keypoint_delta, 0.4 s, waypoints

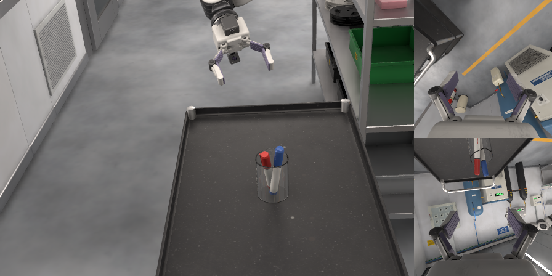R 40 508 1092, 24 47 -85, 97 -14 20, 96. L 474 436 424, 0 100 0, 67 0 -75, 96. Camera 1613, -4 51 86, 100 8 0

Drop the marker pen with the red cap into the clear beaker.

done
